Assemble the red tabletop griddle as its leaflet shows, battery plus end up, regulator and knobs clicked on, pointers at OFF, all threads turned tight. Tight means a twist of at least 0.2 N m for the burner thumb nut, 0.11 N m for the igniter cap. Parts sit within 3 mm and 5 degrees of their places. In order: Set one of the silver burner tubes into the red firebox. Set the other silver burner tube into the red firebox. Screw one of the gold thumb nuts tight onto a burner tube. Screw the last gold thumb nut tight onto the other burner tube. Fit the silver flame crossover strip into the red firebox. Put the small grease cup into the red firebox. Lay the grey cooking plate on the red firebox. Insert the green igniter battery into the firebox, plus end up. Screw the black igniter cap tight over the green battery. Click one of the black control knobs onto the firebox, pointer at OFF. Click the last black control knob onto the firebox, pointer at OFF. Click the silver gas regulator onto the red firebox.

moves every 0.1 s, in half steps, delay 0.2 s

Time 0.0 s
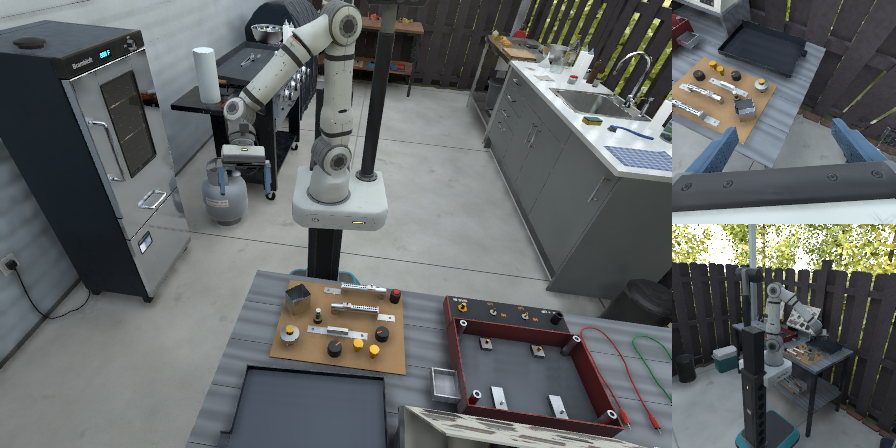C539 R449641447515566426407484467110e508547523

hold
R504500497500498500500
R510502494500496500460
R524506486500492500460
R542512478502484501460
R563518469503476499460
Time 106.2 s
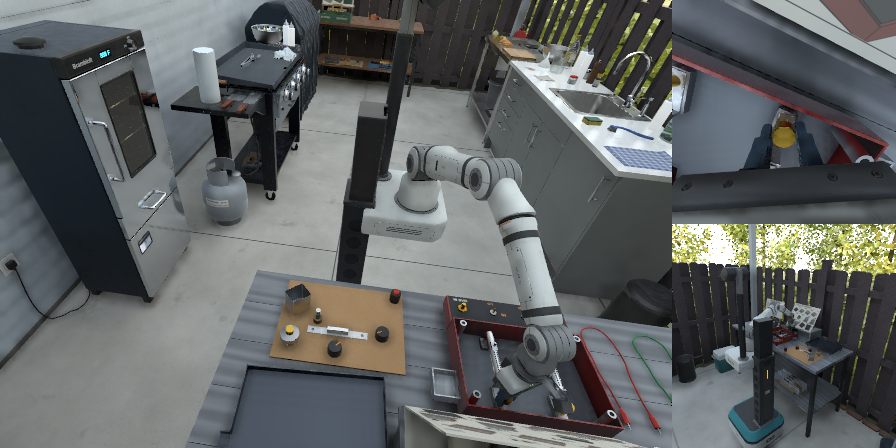C539 R614704342500600498406500466025e602607427

hold
R499500502500498500510
R499500502500498500509
R499500502500492500500
R500500500500464500500
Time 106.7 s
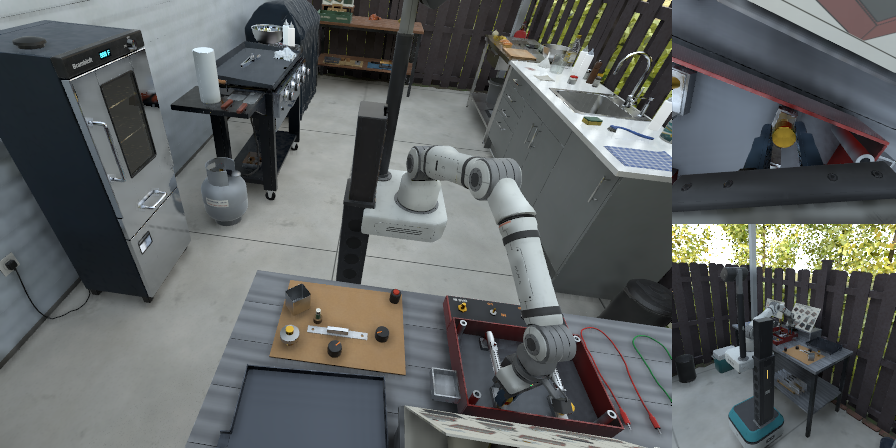C539 R614705342500600498406500466030e602607427

R501500498499434502500
R500500500499406502500
R500498500502390501500
R500500500502384501500
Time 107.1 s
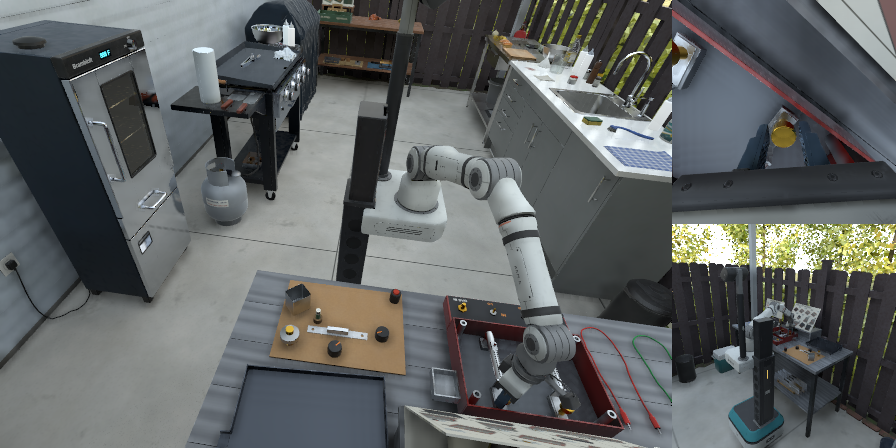C539 R614705342500600498431498428034e603606427

R500500500502382501500
R500500500499382502500
R500500500499382502500
R500500500502382501500
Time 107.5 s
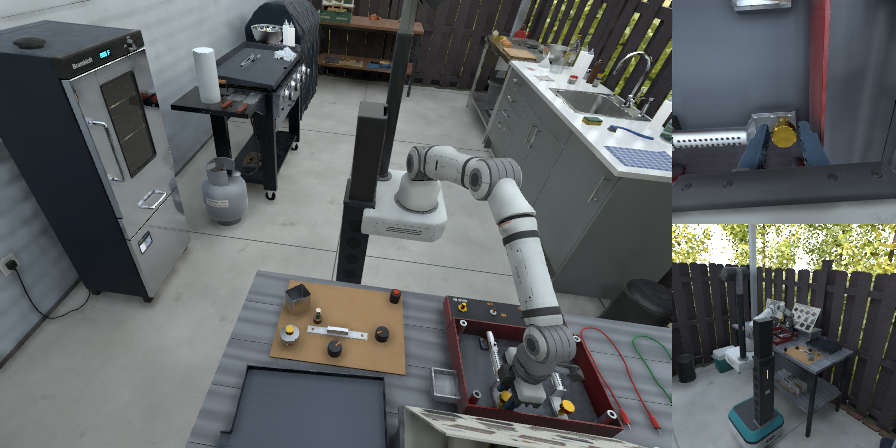C539 R614704342500600498501498400034e602607427

R500500500502384501500
R500500500502384501500
R500498500501382503500
R500500500499382502500
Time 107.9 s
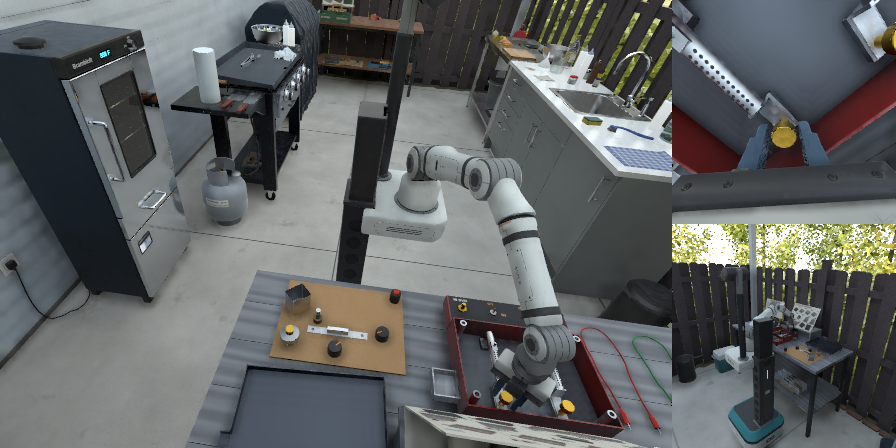C539 R614705342500600498577499437034e602607427

R500500500500382500500
R499498502502382501500
R500500500501382503500
R500500500501382503500
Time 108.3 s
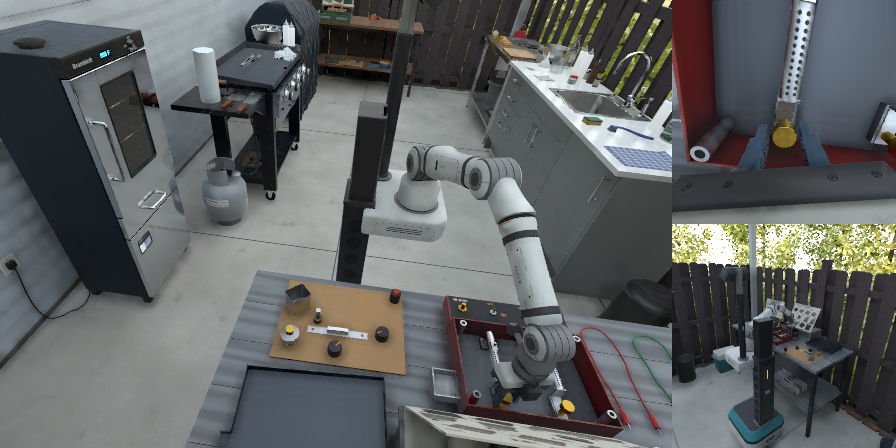C539 R614704342500600498598500521034e602606427

R500500500502386501500
R500500500500398500500
R500500500500418500466
R500498500500452500500
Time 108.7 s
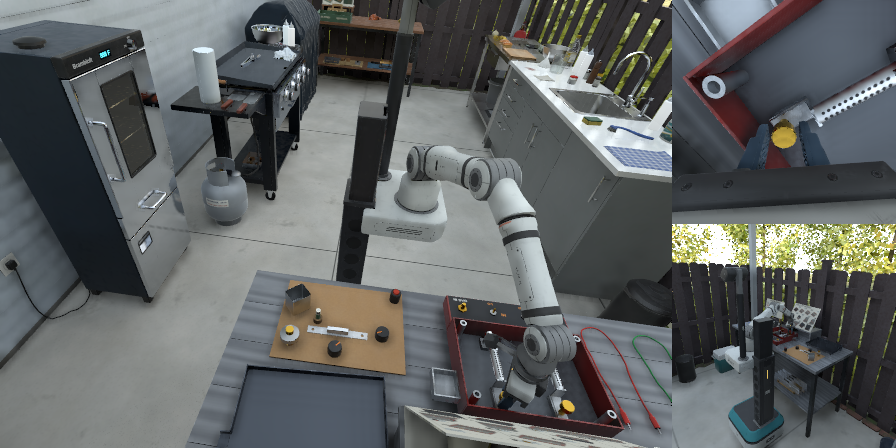C539 R614705342500600498540502592034e602607427

R500500500500488500500
R500500500500526500500
R500500500500556500500
R500500500500584500500
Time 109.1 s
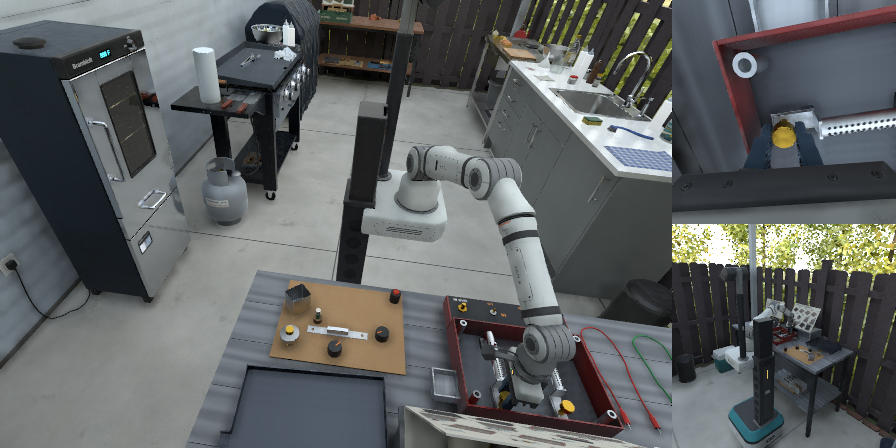C539 R614704342500600498528502596026e602607427

R500500500498606499500
R500500500498616499500
R500500500498618499500
R500500500499618497500
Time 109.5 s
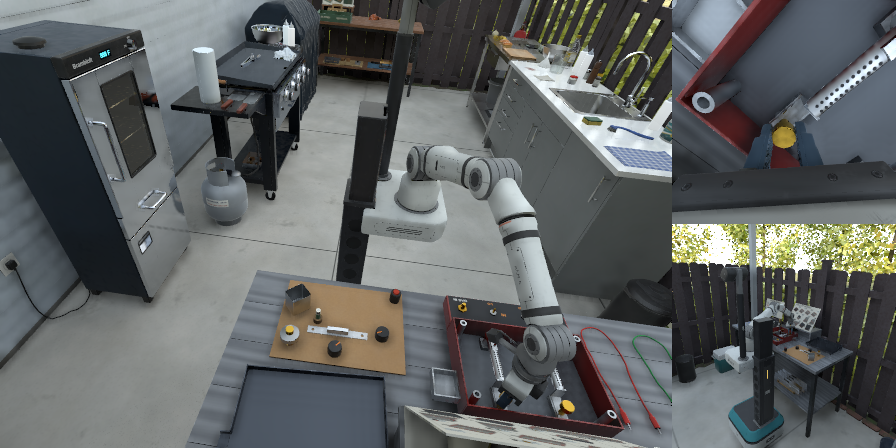C539 R614705342500600498579501561026e603607427

R500500500499618497500
R500500500499618497500
R498500499499618497500
R498500499499618497500
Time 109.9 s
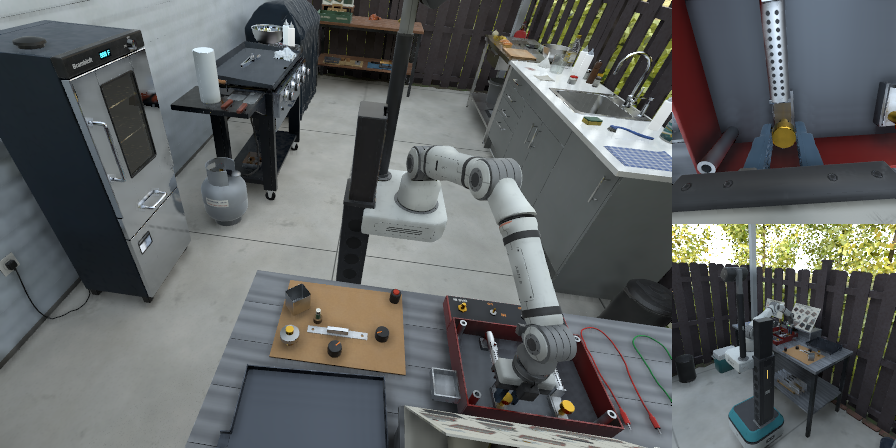C539 R614705342500600498597500477026e603607427

R498500499498618499500
R498500499498618499500
R498500499497616498500
R498500499497616498500
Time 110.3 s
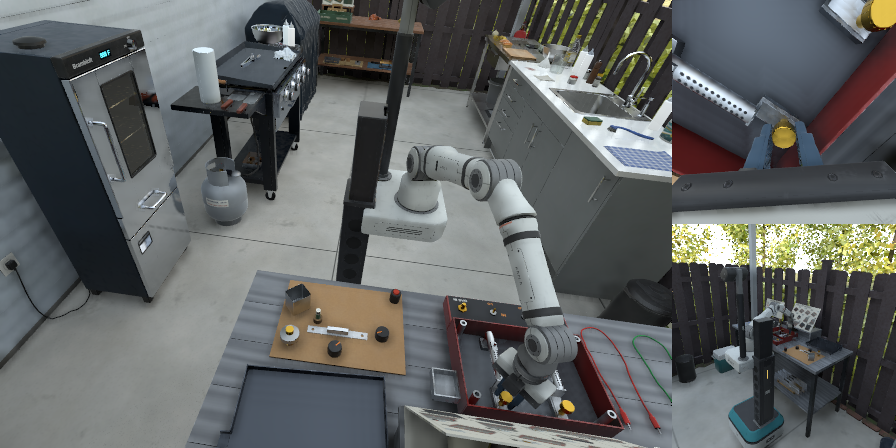C539 R615705342500600499533499406026e603607427

R497500501498614499500
R497500501498598499500
R499500502498574499500
R500500500498546499500
